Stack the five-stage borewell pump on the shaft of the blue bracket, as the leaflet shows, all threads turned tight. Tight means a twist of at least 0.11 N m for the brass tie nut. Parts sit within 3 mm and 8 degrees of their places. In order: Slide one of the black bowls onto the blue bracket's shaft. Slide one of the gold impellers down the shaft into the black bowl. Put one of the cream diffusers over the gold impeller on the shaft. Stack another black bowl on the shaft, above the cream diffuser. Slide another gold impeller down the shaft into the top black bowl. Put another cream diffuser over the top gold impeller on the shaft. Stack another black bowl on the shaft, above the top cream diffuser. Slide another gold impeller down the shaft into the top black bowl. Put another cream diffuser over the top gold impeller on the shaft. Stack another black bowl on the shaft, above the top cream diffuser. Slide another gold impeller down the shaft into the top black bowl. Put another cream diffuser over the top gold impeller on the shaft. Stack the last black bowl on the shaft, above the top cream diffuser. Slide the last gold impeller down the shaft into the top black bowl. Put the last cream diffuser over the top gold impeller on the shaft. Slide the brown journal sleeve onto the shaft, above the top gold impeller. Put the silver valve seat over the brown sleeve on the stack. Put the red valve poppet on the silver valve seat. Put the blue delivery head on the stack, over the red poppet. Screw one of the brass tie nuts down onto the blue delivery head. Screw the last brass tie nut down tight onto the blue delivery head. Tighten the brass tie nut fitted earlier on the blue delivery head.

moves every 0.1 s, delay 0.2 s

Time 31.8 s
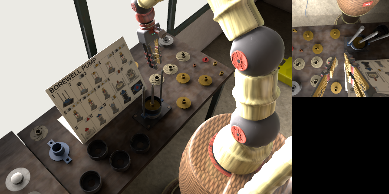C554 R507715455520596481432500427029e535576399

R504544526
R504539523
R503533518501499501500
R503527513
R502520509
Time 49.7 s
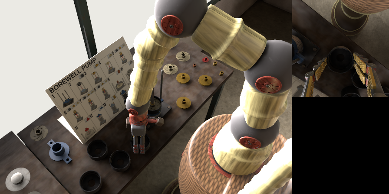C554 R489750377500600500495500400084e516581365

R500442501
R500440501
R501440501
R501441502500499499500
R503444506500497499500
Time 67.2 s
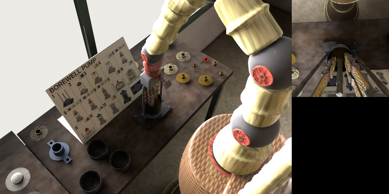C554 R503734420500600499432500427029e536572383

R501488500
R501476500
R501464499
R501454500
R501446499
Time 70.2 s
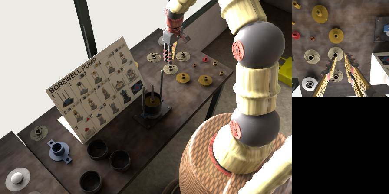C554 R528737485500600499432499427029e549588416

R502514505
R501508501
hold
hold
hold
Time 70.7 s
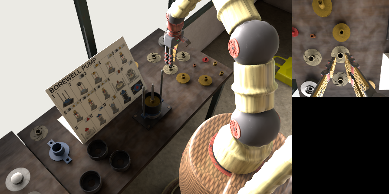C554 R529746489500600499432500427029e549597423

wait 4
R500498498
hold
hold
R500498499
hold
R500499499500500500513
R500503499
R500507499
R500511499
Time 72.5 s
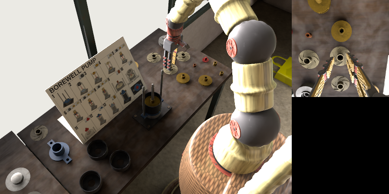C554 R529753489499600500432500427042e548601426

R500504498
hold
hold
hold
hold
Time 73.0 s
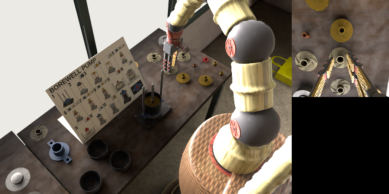C554 R529756489499600500432500427042e548604427

R501498499500500500460
R500498499500500500460
R500498499500500500460
hold
R501498499500500500461
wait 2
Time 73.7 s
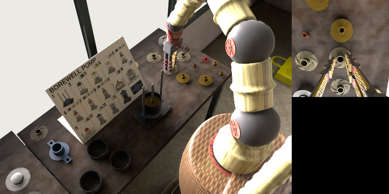C554 R529756489499600500432500427032e548604427

hold
hold
hold
R500495498
R500488498
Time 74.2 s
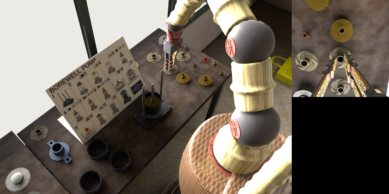C554 R529756490499600500432499427025e548604427

R500477498
R500465497
R498456495
R497451491
R495451484
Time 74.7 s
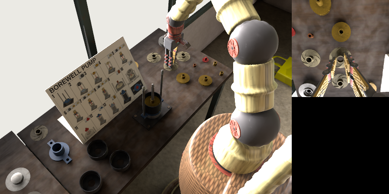C554 R529747489499600501432500427025e549598424

R493451480
R490453474
R488455470
R487458465
R486458462
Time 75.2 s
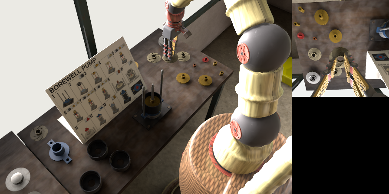C554 R525723480499600501432500427025e550581410

R485459459
R484458459
R485459458
R485459458
R485461459
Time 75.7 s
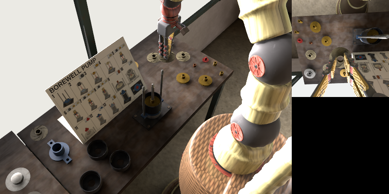C554 R519705463499600501432500427025e551566390

R485463461
R486468463
R488475467
R488484469
R487493467
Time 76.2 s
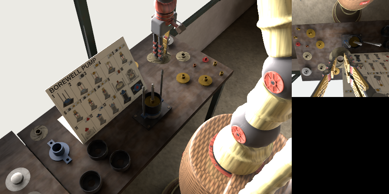C554 R511686442499600501432500427025e556556369

R487501465
R487506464
R489512468
R491521475
R495527484
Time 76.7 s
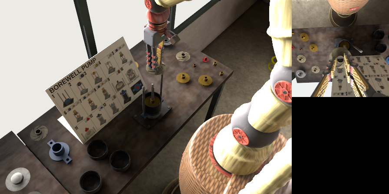C554 R505685425500600501432500427025e558553359

R498528492
R500523497
R501516499
R502508499
hold
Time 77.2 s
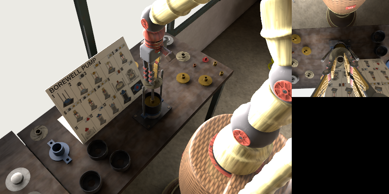C554 R503698419500600500432499427025e554556362

hold
hold
hold
hold
hold
R501499501
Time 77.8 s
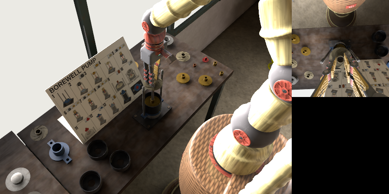C554 R503699419499600500432499427025e553557363

hold
hold
hold
R501504500
R501512500
R501524500
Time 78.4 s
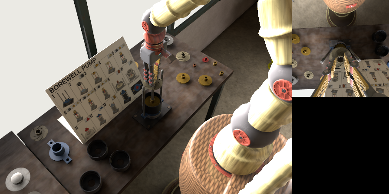C554 R503699420499600500432499427025e553557363

R500532500
R501538499
R501539499
R501536499
R501531500
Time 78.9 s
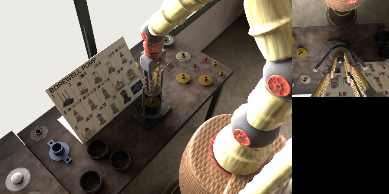C554 R503712420500600500432499427025e546561370

R501524499501499500500
R501518499
R501514499
R501512500
R501510500
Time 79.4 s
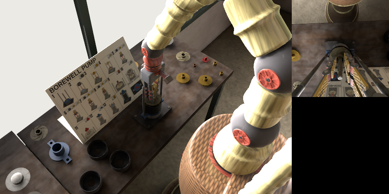C554 R503728420500600500432500426025e539569378

R501507500
hold
R501500499
hold
hold
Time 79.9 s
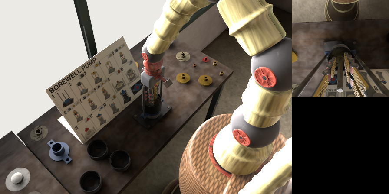C554 R503732420500600500433500426025e537572381

R501500499500500500510
R501500499501500500509
hold
hold
hold
hold
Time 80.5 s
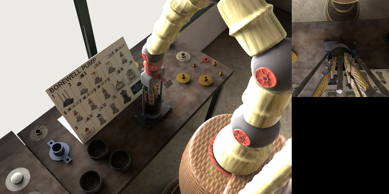C554 R503733420500600501432500426026e537572381

R501494500
R501487500
R501476500
R501464499
R501453499
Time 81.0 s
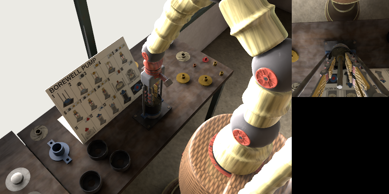C554 R503730420500600501432501426034e538571380

R501444500
R501443500
R501447500
R501456500
R501464500
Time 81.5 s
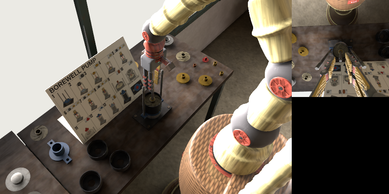C554 R503706420499600502433501426034e549560367

R501472500
R501480500
R500488500
R501495500
hold
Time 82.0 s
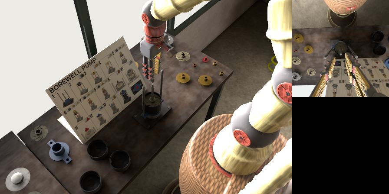C554 R503691420499600501433500426034e556554359

hold
hold
R498498493500500500540
R494498486500498500540
R488499476500496500540
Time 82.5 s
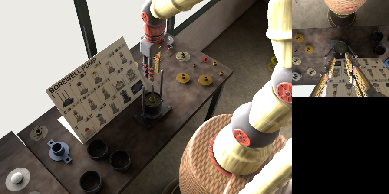C554 R503691420500600501433500426034e556554359

R483499468500494500540
R477499459500493500540
R474498454499492500540
R474499452499492501540
R476502454499492501540
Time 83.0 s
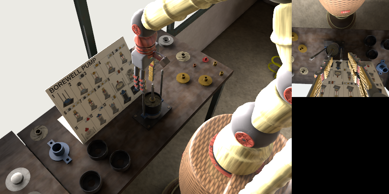C554 R494691405500600502439502421057e556554354

R479508459499493501532
R481515465498493500500
R484526471498493501500
R486534474498493501500
R488542474499492501500
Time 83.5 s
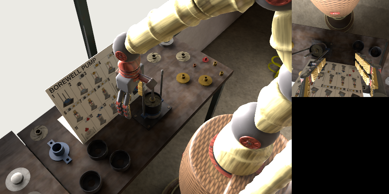C554 R483695384501600501450502413101e553554350

R487545474499491501500
R487548474499491501500
R486547474499491501500
R487547474499491501500
R487545475499492501500
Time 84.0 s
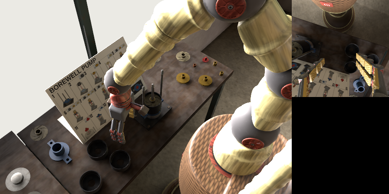C554 R476717371501600501463501407102e536562352

R489541478499493501500
R490536481499493502500
R493530485499494502500
R496524489
R498517494500498501500
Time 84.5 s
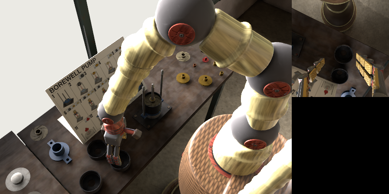C554 R469739360501600500476501403102e516574351

R500511498
R501505500
hold
hold
R501504500
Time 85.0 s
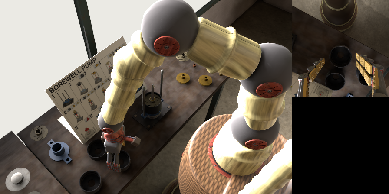C554 R468746357500600500478500402102e510580350

R501511500499500500500
R501517500
R501518500499500501500
R502514500
R502509500
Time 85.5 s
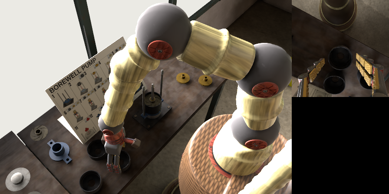C554 R468751357500600499478500402102e507583351

R501503500
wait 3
R501499500500500500460
R501499500500500500460
R501498500500500500460
hold
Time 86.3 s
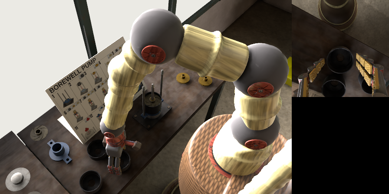C554 R468755357500600499478499402102e504587352

R502498500500500500460
R502499500500500500460
R501499500500500500460
R501499501500500500490
R501499501500500500490
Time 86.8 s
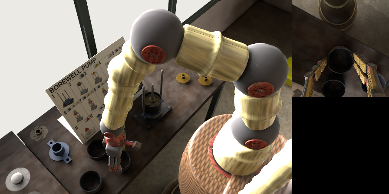C554 R468755357500600499478499402085e504587352

R501499500500500500490
R501496500
R501489500
R501478500
R502467500500499501500
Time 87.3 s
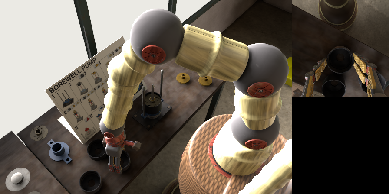C554 R468755357500600499478499402084e504587352

R502456501500497500500
R503448503500495500500
R504445508500494499500
R508446514500494499500
R512448521500494499500
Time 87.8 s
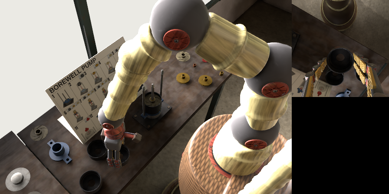C554 R469738357499600499482499402084e516575350

R515449525500494500500
R516450528500494500500
R517451528501494499500
R517451528501494498500
R516451528501494499500
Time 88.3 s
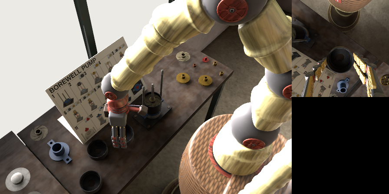C554 R474712367498600499493498400084e538560350

R516453529500494499500
R517457529500494499500
R518464530501495499500
R519474533501495499500
R522484537501495499500
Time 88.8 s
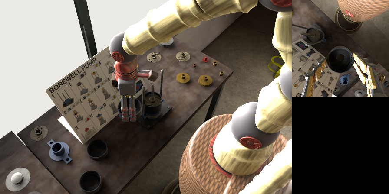C554 R482689381499600498503498400084e556553348

R525492543500495499500
R527497547501495499500
R528500548501494499500
R526503543501494499500
R523506537501495500500
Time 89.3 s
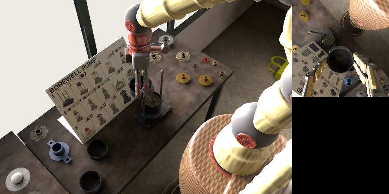C554 R492682400499600498512498401084e560552350

R518512530
R513521522501498500500
R509527514
R505527507501499499500
R502521502
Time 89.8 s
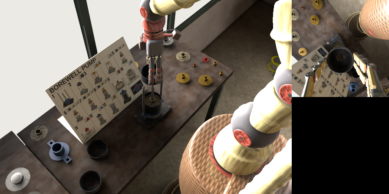C554 R502687418499600498519498402084e557553357

R501515499
R501508499
hold
hold
hold
